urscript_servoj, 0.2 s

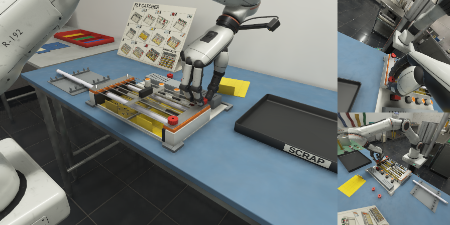R joints 16 46 57 -62 150 118, 591 -170 85, 0 0 -100, -96 28 1, 18, tips 22 47 176, 33 85 177, 9 86 177, -14 57 88, -30 57 79. Torso joints 416. Base. Camera 69 -472 380, 67 55 -50, 64 -77 1
servoj([0.2763, 0.8033, 1.0033, -1.0751, 2.6252, 2.0680])
rq_move(222)
set_thumb([0.022, 0.047, 0.176])
set_index([0.033, 0.085, 0.177])
set_middle([0.009, 0.086, 0.177])
set_ring([-0.014, 0.057, 0.088])
set_little([-0.030, 0.057, 0.079])
set_torso([0.416])
set_base([0.000, 0.000, 0.0000])

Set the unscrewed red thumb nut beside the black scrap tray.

servoj([0.2116, 0.7531, 1.0877, -1.1531, 2.5027, 1.8833])
rq_move(249)
set_thumb([0.023, 0.060, 0.172])
set_index([0.033, 0.080, 0.176])
set_middle([0.009, 0.080, 0.175])
set_ring([-0.014, 0.058, 0.084])
set_little([-0.030, 0.057, 0.076])
